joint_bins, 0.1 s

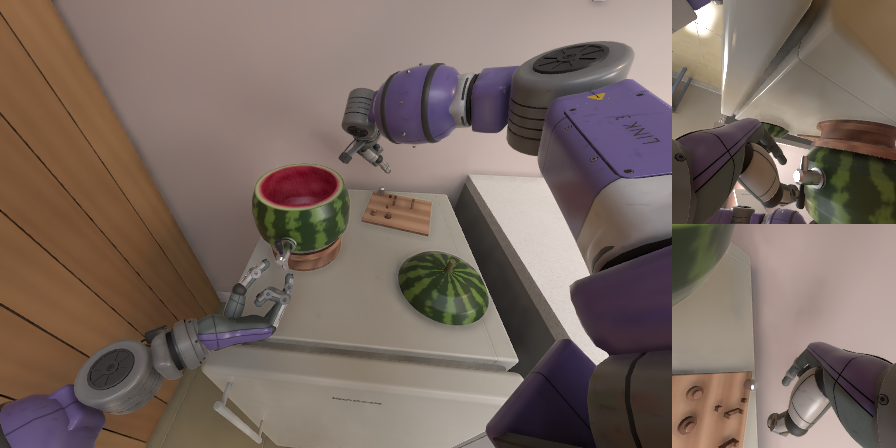R joints 135 52 -123 76 57 -68 28, 610 -483 133, -21 -62 -75, 98 -16 -15, 28, tips 15 17 124, 15 76 125, 6 43 74, -10 41 66. L joints 73 40 -76 111 133 -18 143, 440 -102 108, 48 -80 35, 51 58 63, 19, tips 16 -23 125, 15 -71 126, 6 -43 74, -10 -40 66. Torso joints 413. Base. Head -33 41. Camera 163 -46 452, 63 -41 -66, -55 -84 0

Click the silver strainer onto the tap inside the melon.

119 128 127 126 109 137 136 73 128 128 128 128 128 128 128 128 128 128 128 128 127 128 129 127 128 127 127 51 128 128 128 128 128 128 128 128 128 128 128 128 129 128 128 128 128 128
